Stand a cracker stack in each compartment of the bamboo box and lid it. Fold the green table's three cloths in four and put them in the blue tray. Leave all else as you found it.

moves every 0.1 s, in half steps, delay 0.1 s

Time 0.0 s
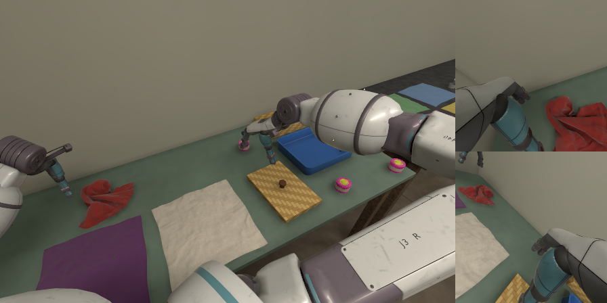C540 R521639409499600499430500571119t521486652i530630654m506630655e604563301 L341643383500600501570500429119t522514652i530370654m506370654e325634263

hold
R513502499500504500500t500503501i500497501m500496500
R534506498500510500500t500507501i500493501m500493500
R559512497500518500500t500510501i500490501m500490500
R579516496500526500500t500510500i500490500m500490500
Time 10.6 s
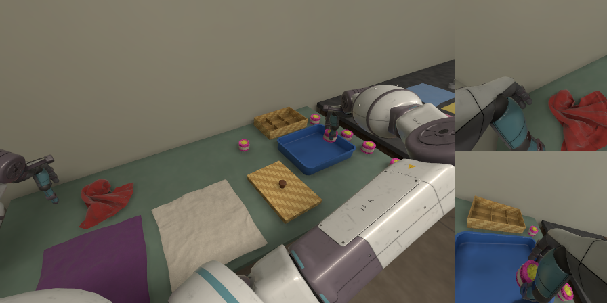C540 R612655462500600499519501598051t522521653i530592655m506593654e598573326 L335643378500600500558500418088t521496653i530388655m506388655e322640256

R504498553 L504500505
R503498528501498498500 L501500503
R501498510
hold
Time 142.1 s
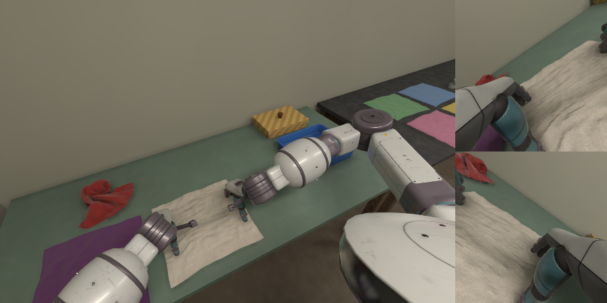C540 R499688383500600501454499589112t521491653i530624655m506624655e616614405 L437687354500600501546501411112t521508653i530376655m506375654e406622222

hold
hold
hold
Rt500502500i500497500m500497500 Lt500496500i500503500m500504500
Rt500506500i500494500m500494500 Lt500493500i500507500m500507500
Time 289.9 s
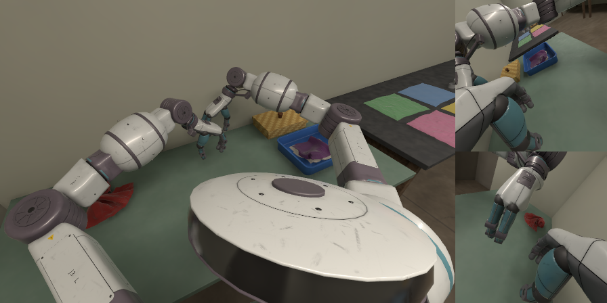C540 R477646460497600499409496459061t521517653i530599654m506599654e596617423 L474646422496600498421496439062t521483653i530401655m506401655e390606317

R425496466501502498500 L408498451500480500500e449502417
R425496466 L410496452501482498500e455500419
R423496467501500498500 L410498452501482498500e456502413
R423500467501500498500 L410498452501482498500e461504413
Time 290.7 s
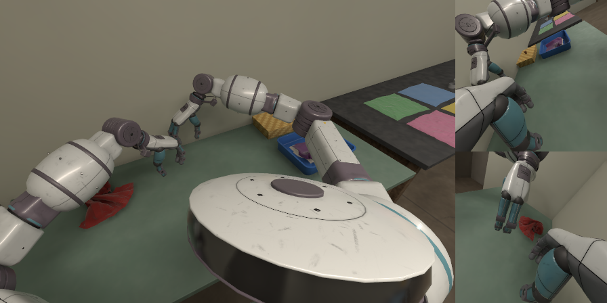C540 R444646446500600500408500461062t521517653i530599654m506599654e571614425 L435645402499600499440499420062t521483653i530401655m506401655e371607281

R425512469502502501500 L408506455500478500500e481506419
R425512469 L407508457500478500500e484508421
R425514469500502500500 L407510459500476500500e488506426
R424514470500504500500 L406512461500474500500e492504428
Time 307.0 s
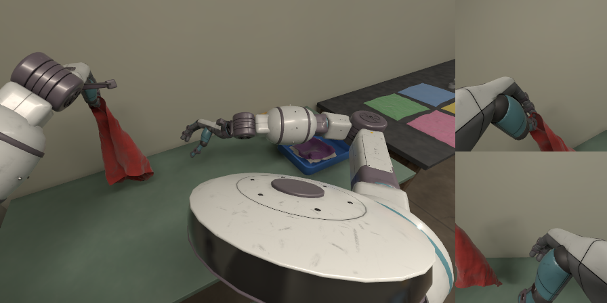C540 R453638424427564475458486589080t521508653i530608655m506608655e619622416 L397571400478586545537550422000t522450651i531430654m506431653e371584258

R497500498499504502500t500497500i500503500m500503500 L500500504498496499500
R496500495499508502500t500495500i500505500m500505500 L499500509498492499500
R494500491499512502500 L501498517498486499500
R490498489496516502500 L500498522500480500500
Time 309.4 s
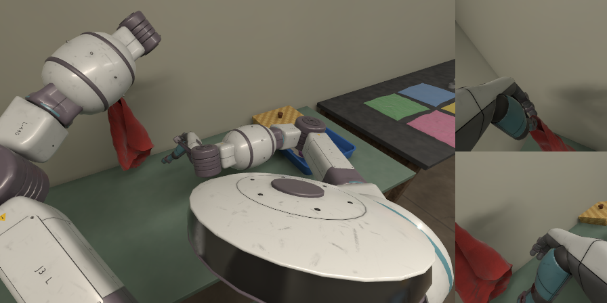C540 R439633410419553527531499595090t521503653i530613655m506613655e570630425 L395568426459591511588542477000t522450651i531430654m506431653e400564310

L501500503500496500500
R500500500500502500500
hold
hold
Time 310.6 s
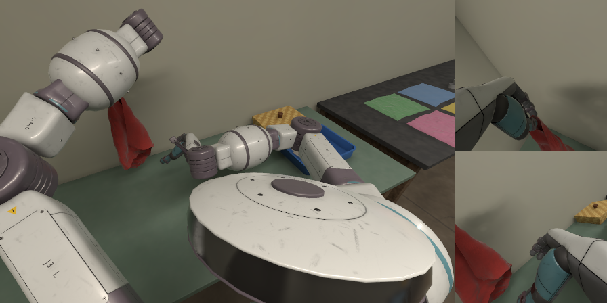C540 R439633410420553529534500594090t521503653i530613655m506613655e567630424 L395568427459591509589542480000t522450651i531430654m506431653e402564313

hold
hold
hold
hold
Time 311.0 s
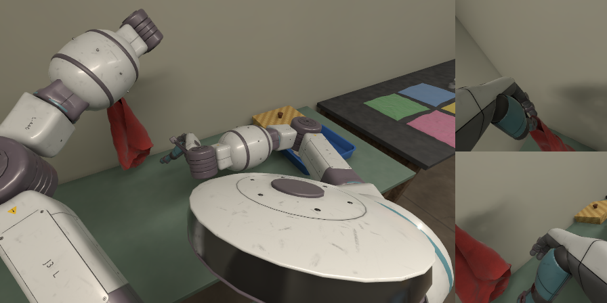C540 R439633410420553529534500594090t521503653i530613655m506613655e567630424 L395568427459591509589542480000t522450651i531430654m506431653e402564313

hold
hold
hold
hold
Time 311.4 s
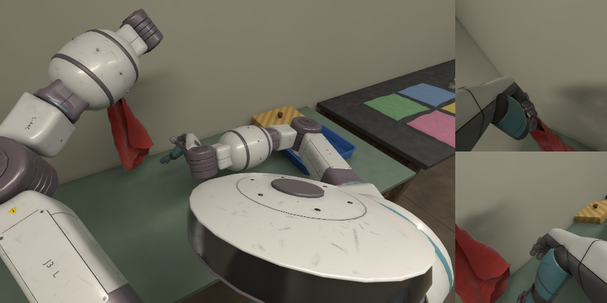C540 R439633410420553529534500594090t521503653i530613655m506613655e567630424 L395568427459591509589542480000t522450651i531430654m506431653e402564313

hold
hold
hold
hold
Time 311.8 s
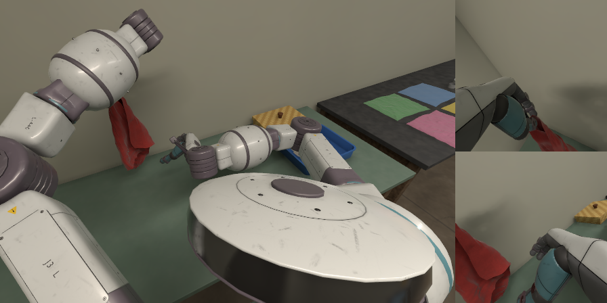C540 R439633410420553529534500594090t521503653i530613655m506613655e567630424 L395568427459591509589542480000t522450651i531430654m506431653e402564313

hold
hold
hold
hold
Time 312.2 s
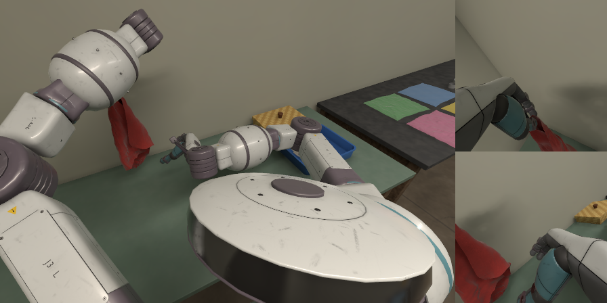C540 R439633410420553529534500594090t521503653i530613655m506613655e567630424 L395568427459591509589542480000t522450651i531430654m506431653e402564313

hold
hold
hold
hold
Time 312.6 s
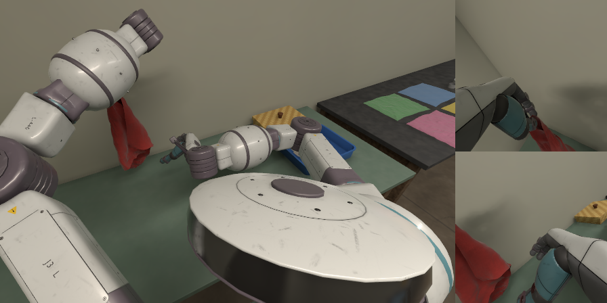C540 R439633410420553529534500594090t521503653i530613655m506613655e567630424 L395568427459591509589542480000t522450651i531430654m506431653e402564313

hold
hold
R496500500507498497500t500503500m500499500
R492502497515498495500t500506500i500496500m500495500
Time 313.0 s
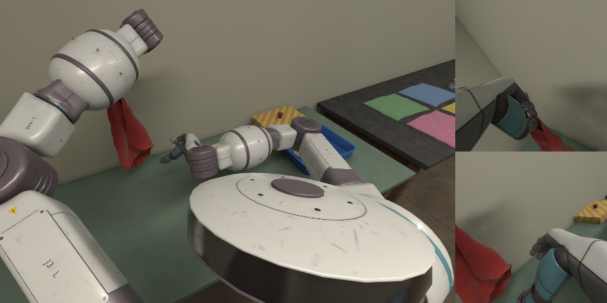C540 R438633410420553529534500594090t521503653i530613655m506613655e567630424 L395568427459591509589542480000t522450651i531430654m506431653e402564313

R488502497522498492500t500509500i500493500m500492500e483484501
R485502497527496491500t500511500i500490500m500490500e481480500
R484502499531496489500t500511500i500490500m500489500e483480501
R486504500531496489500t500504500i500490500m500495500e484482499
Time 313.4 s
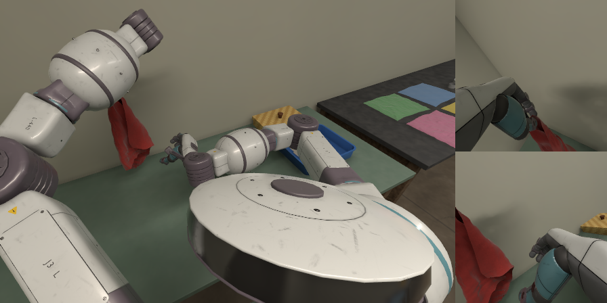C540 R436634409423552536531482593070t521514653i530604655m506603655e564627425 L395568427459591509589542480000t522450651i531430654m506431653e402564313

R485504497530496491500t500503500i500496500m500495500e484482499
R485504497528496490500t500503500i500496500m500496500e484482499
R485504497528496490500t500499500i500499500m500499500e484482499
R484504499531496489500t500504500i500495499m500499499e484482499
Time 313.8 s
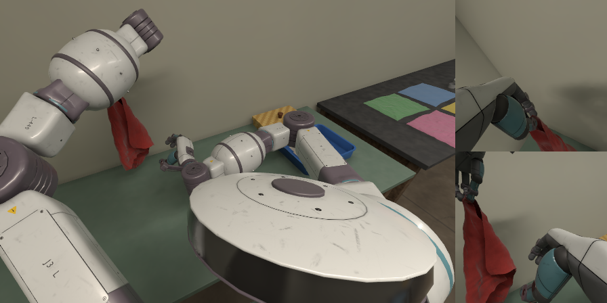C540 R433634410426550545526460588058t521519653i530597655m506596655e561624424 L395568427459591509589542480000t522450651i531430654m506431653e402563313

R484506499531496489500t500501500i500499500m500499500e484484499
R485506497530496491500t500502500i500498500e484482499
R485504497528496490500i500501500
R484504499528496490500i500501500
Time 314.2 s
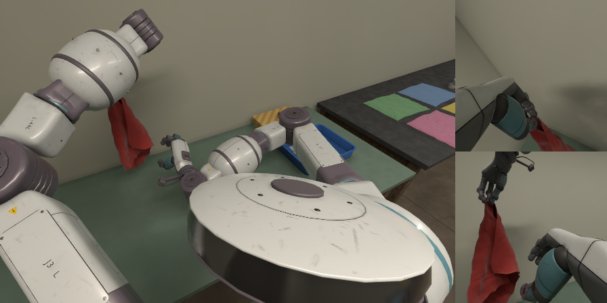C540 R430635409428544553520439577055t521520653i530594655m506596655e557620424 L395568427459591509589542480000t522450651i531430654m506431653e402564313

R484504499531496489500
R485508497531496489500e487480499
R485506497528496490500e487476499
R484504499528496490500e485478497
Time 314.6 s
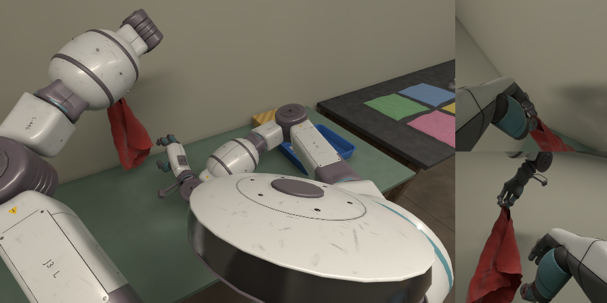C540 R426636410430537560512422562055t521520653i530596655m506596655e554616424 L395568427459591509589542480000t522450651i531430654m506431653e402564313

R486506500529496488500e489480498
R486504500531496489500e488480497
R486504500530494491500e491480496
R485506497528494490500e491480496
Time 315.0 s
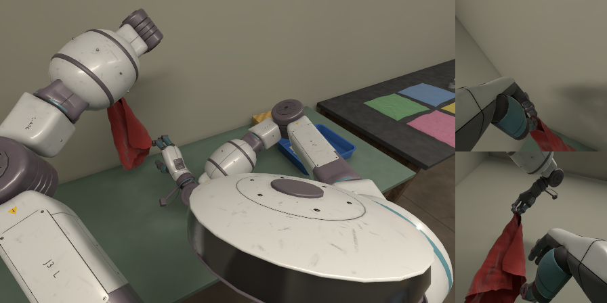C540 R423637410431529566504410544055t521520653i530596655m506596655e551611423 L395568427459591509589542480000t522450651i531430654m506431653e402564313

R486506500528496490500e486476496
R486508500528496490500e486484496
R486506500528496490500e502504501
R487502501525496490500e506514502
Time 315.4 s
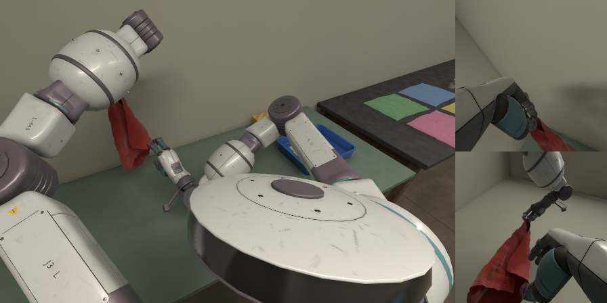C540 R420637410430520569496403524055t521520653i530596655m506596655e548607423 L395568427459591509589542480000t522450651i531430654m506431653e402564313

R491506499520496491500e506512502
R494502498515498495500e502500501
R497500501508498498500
hold
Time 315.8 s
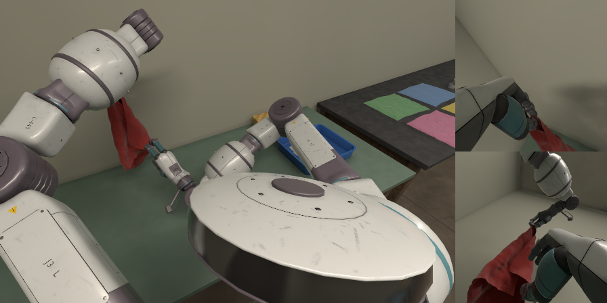C540 R418638410430514570490401510055t521520653i530596655m506596655e549609423 L395568427459591509589542480000t522450651i531430654m506431653e402563313

hold
R500500500
hold
R496498502502500501500t500497500i500503500m500504500
R490496505506500506500t500494500i500507500m500507500
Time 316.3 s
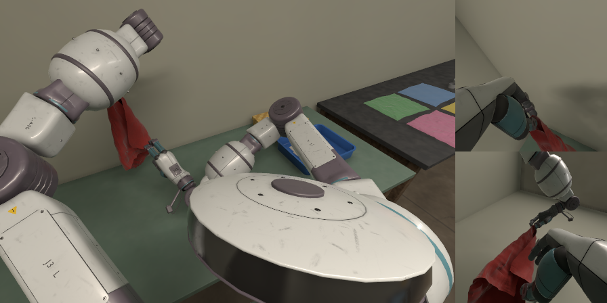C540 R418638410430514570490401510055t521520653i530596655m506596655e549609423 L395568427459591509589542480000t522450651i531430654m506431653e402564313

R483494508510500511500t500490500i500510500m500510500
R479494510511500512500t500489500i500511500m500510500
R478494512511500512500t500489500i500510500m500510500e485532497
R479494515511500512500e491538499
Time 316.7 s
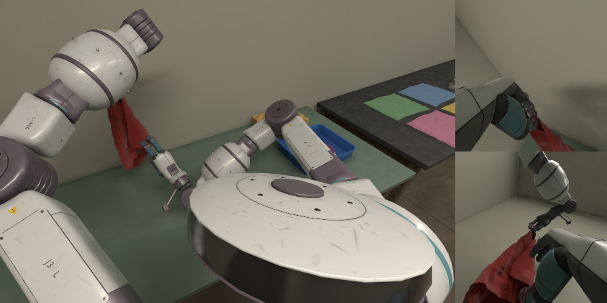C540 R414636412429504570497400503078t521509653i530608655m506607655e546611422 L395568427459591509589542480000t522450651i531430654m506431653e402564313

R479494515511500509500e489532498
R478494516507500507500e483514496
R478494516506500506500e483504496
R478494516e488502497
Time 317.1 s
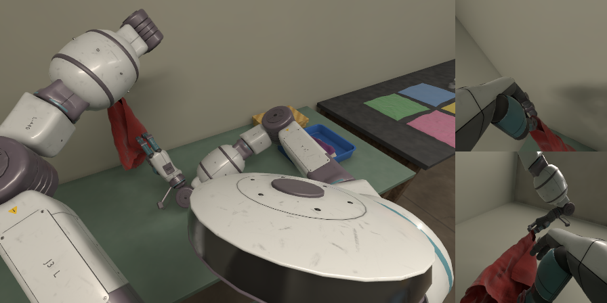C540 R410634415429495570504400496088t521504653i530612655m506612655e543617422 L395568427459591509589542480000t522450651i531430654m506431653e402564313

R479496518e486500496
R481498519
R482498517
R484498514
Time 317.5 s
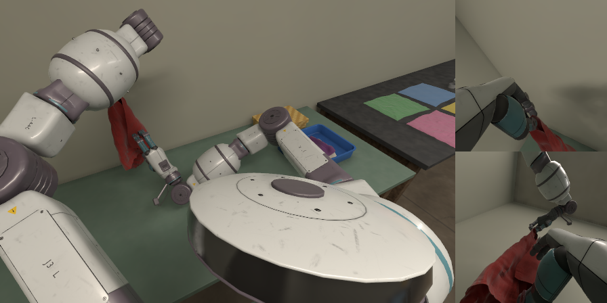C540 R405634419429493570505400495088t521504653i530612655m506612655e540617421 L395568427459591509589542480000t522450651i531430654m506431653e402564313

R489498510
R493498507
R497498505
hold
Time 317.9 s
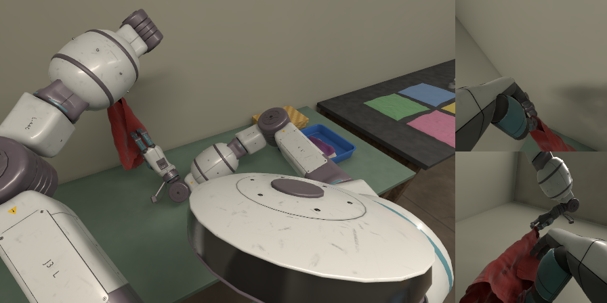C540 R403633421429493570505400495088t521504653i530612655m506612655e539618421 L395568427459591509589542480000t522450651i531430654m506431653e402564313

R499500502
hold
hold
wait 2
R500496500503500502500t500499500i500501500m500501500
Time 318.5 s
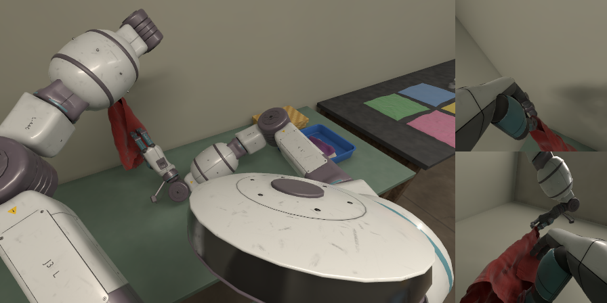C540 R403633421429493570505400495088t521504653i530612655m506612655e539618421 L395568427459591509589542480000t522450651i531430654m506431653e402564313

R500490500504500505500t500496500i500504500m500504500e492494497
R498488499506500506500t500493500i500508500m500508500
R498484499506500506500t500490500i500510500m500510500
R499488502506500506500t500490500m500511500
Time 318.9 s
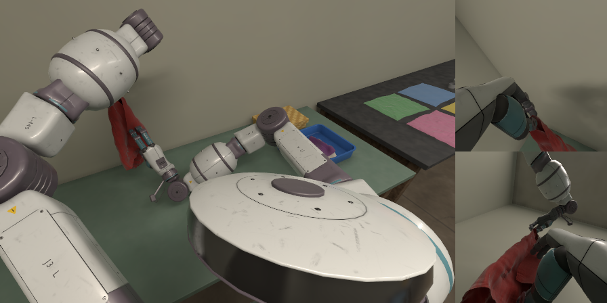C540 R403631421429489570508401492100t521498653i530619655m506618655e538617420 L395568427459591509589542480000t522450651i531430654m506431653e402563313

R499488502506500506500i499504500
Rt501497500i500504500
hold
hold
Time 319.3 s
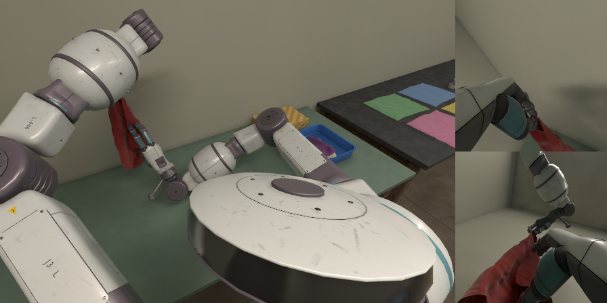C540 R403629421430485570511401489118t521489653i530627654m506627655e537617420 L395568427459591509589542480000t522450651i531430654m506431653e402563313

R500492500
R500486500
R501480498
R501482498e502484501
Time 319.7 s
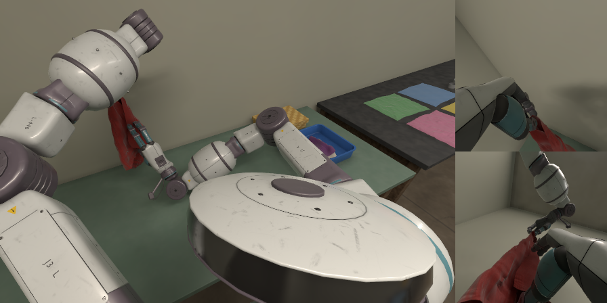C540 R402627421430485570511401489117t522489653i530627654m506627655e538617420 L395568427459591509589542480000t522450651i531430654m506431653e402563313

R501480498e500482500
R500480500
R500478500
R501480498
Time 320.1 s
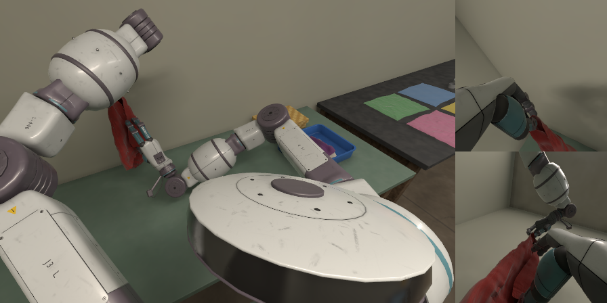C540 R403623421430485570511401489118t522489653i530627654m506627655e538614420 L395568427459591509589542480000t522450651i531430654m506431653e402563313

R501482498
R500484500
hold
R500496500
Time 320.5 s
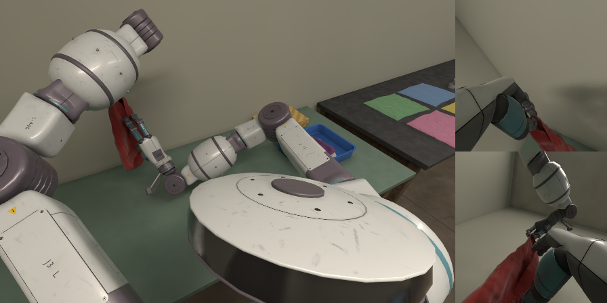C540 R403619421430485570511401489118t522489653i530627654m506627655e539612421 L395568427459591509589542480000t522450651i531430654m506431653e402563313

hold
hold
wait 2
R500502500t500504501i500498501m500499500
R500506500t500507501i500495501m500496500e494498498
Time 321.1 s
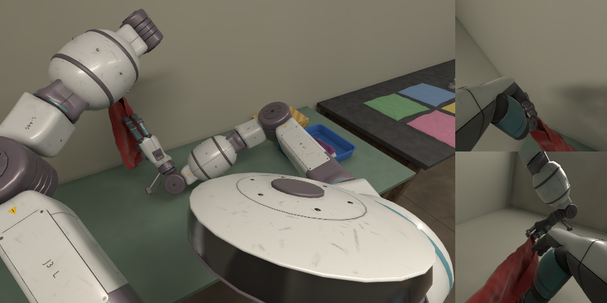C540 R403619421430485570511401489118t522489653i530627654m506627655e539612421 L395568427459591509589542480000t522450651i531430654m506431653e402563313

R499508502i500496500
R499506502t500504500m500496500
R499506502t500503500i500504498m500496500
R499506502t500503500i500505498m500495500
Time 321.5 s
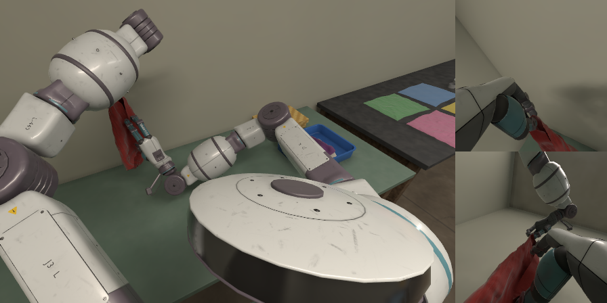C540 R402620421430485569511401489104t522496654i530618657m506623655e539612420 L395568427459591509589542480000t522450651i531430654m506431653e402564313

R499506502t500503500i500509498m500495500
R499508502t500503500i500510498m500495500
R500508500t499503500m500495500
R500506500t499503500m500495500
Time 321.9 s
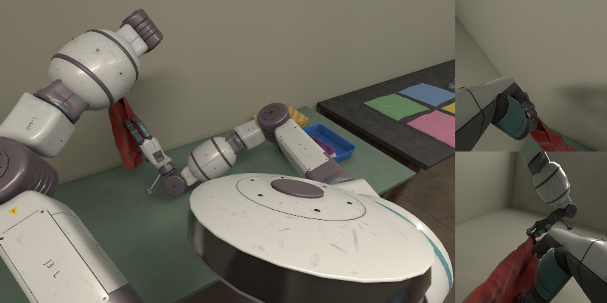C540 R402622421430485569511401489100t522500654i530624655m506617655e538613420 L395568427459591509589542480000t522450651i531430654m506431653e402564313

R499506502t500503500m500495500
R499508502m500495500
R499508502t500503500m500495500
R499506502m500495500
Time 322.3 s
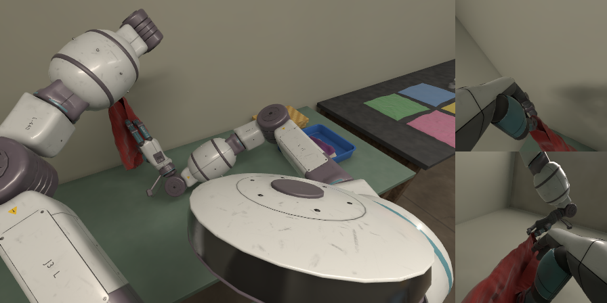C540 R402623421430485570511401489095t521504654i530628654m506611655e538614420 L395568427459591509589542480000t522450651i531430654m506431653e402564313

R499506502t500503500m500495500
R500506500m500495500
R500506500t500502500m500495500
R499506502t500502500m500495500e492498497
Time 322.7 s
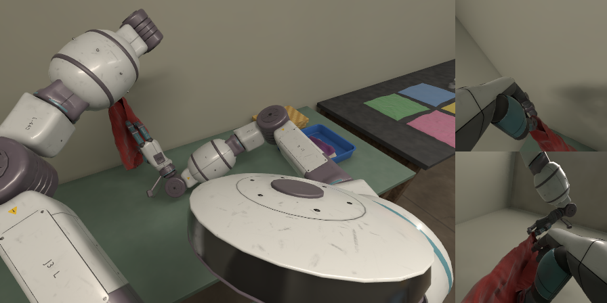C540 R402624422430485570511401489089t521506654i530628654m506604655e538615420 L395568427459591509589542480000t522450651i531430654m506431653e402564313

R497506501t500503500m500495500
R497506501m500495500
R498508499t500502500m500495500
R499506502t500502500m500495500
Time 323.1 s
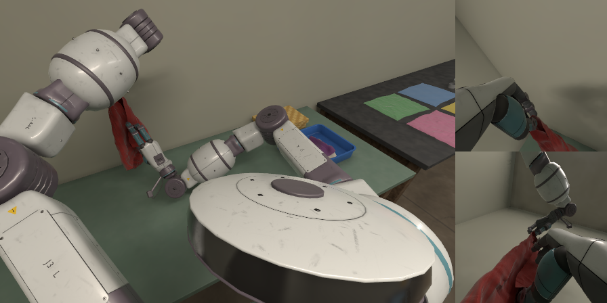C540 R402626422430485570511401489083t521509654i530628654m506598655e537615420 L395568427459591509589542480000t522450651i531430654m506431653e402564313

R499506502t500502500m500495500
R499506502t500502500m500495500
R500506500t500503500m500495500
R500506500m500495500
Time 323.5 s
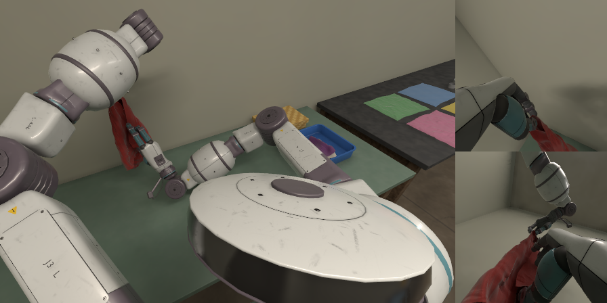C540 R401627422430485570511401489078t522511654i530628654m506592655e537616420 L395568427459591509589542480000t522450651i531430654m506431653e402564313

R499508502t500502500m500495500
R499508502t500503500m499495500
R497506501m499495500
R497506501t500503500m500494500
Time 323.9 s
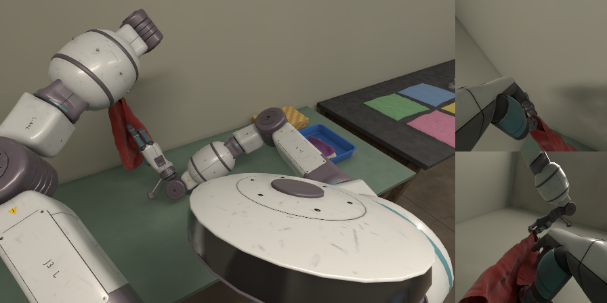C540 R401629422430485570511401489072t522514654i530628654m506585655e537617420 L395568427459591509589542480000t522450651i531430654m506431653e402564313

R499506502t500503500m500494500
R500506500m500494500
R500506500t500503500m500494500
R500506500t500503500m500494500
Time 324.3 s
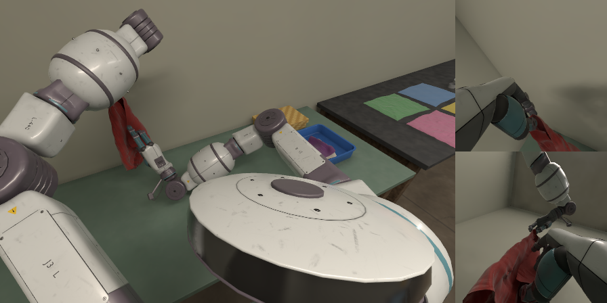C540 R401630423430485570511401489065t522517654i530628654m506578655e536618420 L395568427459591509589542480000t522450651i531430654m506431653e402564313

R499504502m500494499
Rt500503499m500494499
Rt500504500m500495500
Rm500496500
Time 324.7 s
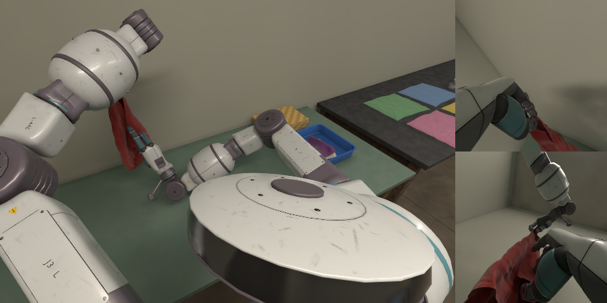C540 R401631423430485570511401489058t522520653i530628654m506570654e536619420 L395568427459591509589542480000t522450651i531430654m506431653e402564313

Rt500503500m500495500
Rt500504500m500495500
Rm500495500
Rt500503500m500496500
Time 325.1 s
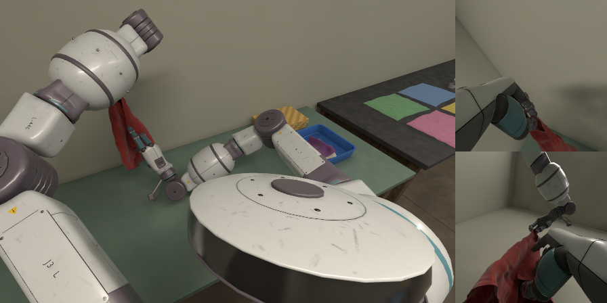C540 R401631423430485570511401489051t522524653i530628654m506564655e536619420 L395568427459591509589542480000t522450651i531430654m506431653e402564313

Rt500504500
hold
Rt500504500
Rt500504500
